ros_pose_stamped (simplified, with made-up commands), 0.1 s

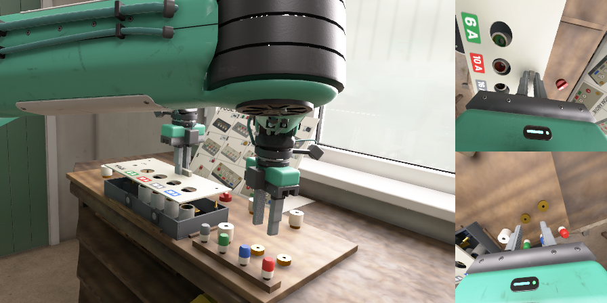R 547 -393 872, 0 1 -100, -26 -97 0, 39. L 595 -59 892, 0 0 -100, 100 0 0, 12. Base. Camera 40 -778 1145, 69 69 -21, 71 -70 8
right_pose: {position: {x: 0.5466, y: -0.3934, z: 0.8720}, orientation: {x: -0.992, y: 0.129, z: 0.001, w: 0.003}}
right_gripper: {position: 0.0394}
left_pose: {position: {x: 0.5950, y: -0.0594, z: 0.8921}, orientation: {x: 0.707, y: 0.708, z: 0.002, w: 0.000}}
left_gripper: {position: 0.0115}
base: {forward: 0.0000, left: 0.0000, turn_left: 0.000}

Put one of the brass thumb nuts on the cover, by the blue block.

right_pose: {position: {x: 0.5591, y: -0.4243, z: 0.8643}, orientation: {x: -0.999, y: 0.036, z: -0.001, w: -0.001}}
left_pose: {position: {x: 0.5847, y: -0.0751, z: 0.8918}, orientation: {x: 0.707, y: 0.707, z: -0.001, w: -0.001}}
left_gripper: {position: 0.0000}
